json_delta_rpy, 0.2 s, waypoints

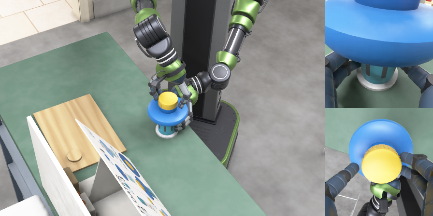R 614 86 1042, 0 0 -100, -21 -98 0, 61, tips 0 -39 145, 12 39 147, -12 38 146. L 607 84 934, 96 -17 -23, -17 -98 0, 49, tips 0 34 145, 12 -33 146, -12 -32 146. Base. Camera 1685 398 2145, -67 -21 -72, -32 95 3

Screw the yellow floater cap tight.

{"right": {"position": {"x": 1.8, "y": -1.0, "z": -0.8}, "rotation": {"roll": 0.0, "pitch": 0.1, "yaw": -2.8}, "grip": 0.41, "thumb": {"thumb_x": 0.0, "thumb_y": 5.0, "thumb_z": 0.0}, "index": {"index_x": 0.0, "index_y": -5.0, "index_z": 0.0}, "middle": {"middle_x": 0.0, "middle_y": -5.0, "middle_z": 0.0}}, "left": {"position": {"x": -0.5, "y": 0.8, "z": -5.8}, "rotation": {"roll": 0.0, "pitch": 0.6, "yaw": 0.2}, "grip": 0.27, "thumb": {"thumb_x": 0.0, "thumb_y": -21.8, "thumb_z": -5.0}, "index": {"index_x": 0.0, "index_y": 17.2, "index_z": -4.0}, "middle": {"middle_x": 0.0, "middle_y": 17.1, "middle_z": -4.0}}, "base": {"forward": 0.1, "left": 0.0, "turn_left": 0.0}}
